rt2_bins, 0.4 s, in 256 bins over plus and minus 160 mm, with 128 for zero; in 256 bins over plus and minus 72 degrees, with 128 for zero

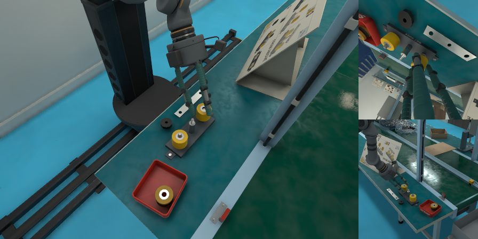R 556 -226 814, 57 -23 -79, -73 30 -62, 47. Camera 742 -566 1299, -36 45 -82, 77 64 1

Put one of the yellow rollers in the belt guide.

0 128 128 121 128 128 128 172
